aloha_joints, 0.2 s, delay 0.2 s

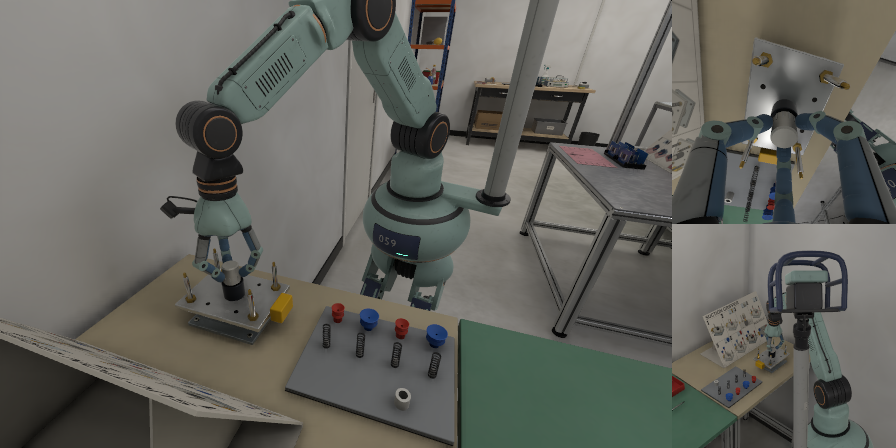R joints 13 33 85 2 54 167, 539 -129 110, 1 -1 -100, -100 2 -1, 31, tips 0 -23 145, 21 12 145, -20 11 145. Torso joints 278. Base. Camera 839 289 469, -74 -47 -48, -55 84 2
[0.230, 0.579, 1.485, 0.032, 0.935, 2.911, 0.22, 0.000, -0.023, 0.145, 0.021, 0.012, 0.145, -0.020, 0.011, 0.145, 0.278, 0.000, 0.000, 0.000]

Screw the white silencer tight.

[0.232, 0.579, 1.486, 0.039, 0.934, 2.500, 0.28, 0.000, -0.027, 0.146, 0.024, 0.014, 0.146, -0.024, 0.014, 0.146, 0.278, 0.000, 0.000, 0.000]
